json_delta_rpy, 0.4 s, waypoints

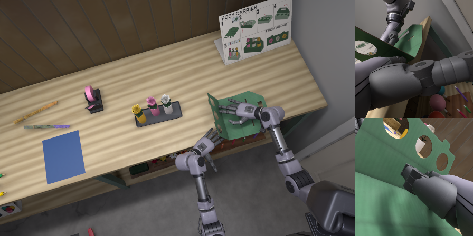R 673 -24 791, 19 26 -95, 51 80 32, 45, tips 64 89 68, 30 145 95, 5 154 102, -16 104 122, -45 124 83. L 549 147 772, 19 -23 -95, -45 84 -29, 96, tips 118 1 52, 30 -142 99, 5 -151 106, -20 -145 97, -45 -123 84. Base. Camera 244 283 2144, 35 -1 -94, -22 -97 -8

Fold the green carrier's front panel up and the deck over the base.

{"right": {"position": {"x": -5.7, "y": 1.4, "z": 11.7}, "rotation": {"roll": -0.8, "pitch": 1.6, "yaw": 0.8}, "thumb": {"thumb_x": -0.8, "thumb_y": -0.5, "thumb_z": 0.5}, "index": {"index_x": -0.1, "index_y": -1.1, "index_z": 2.0}, "middle": {"middle_x": 0.0, "middle_y": -0.4, "middle_z": 0.5}, "ring": {"ring_x": 0.8, "ring_y": -7.1, "ring_z": 1.9}, "little": {"little_x": -0.5, "little_y": 0.9, "little_z": -1.3}}, "left": {"position": {"x": 4.2, "y": 17.2, "z": 5.4}, "rotation": {"roll": -1.0, "pitch": -0.4, "yaw": -0.8}, "thumb": {"thumb_x": 0.2, "thumb_y": 0.7, "thumb_z": 0.3}, "index": {"index_x": 3.0, "index_y": -2.1, "index_z": -3.0}, "middle": {"middle_x": 0.0, "middle_y": -2.4, "middle_z": -4.3}, "ring": {"ring_x": 0.4, "ring_y": -0.2, "ring_z": -0.1}, "little": {"little_x": 0.5, "little_y": -0.1, "little_z": 0.0}}, "base": {"forward": 0.1, "left": 0.1, "turn_left": 0.0}}
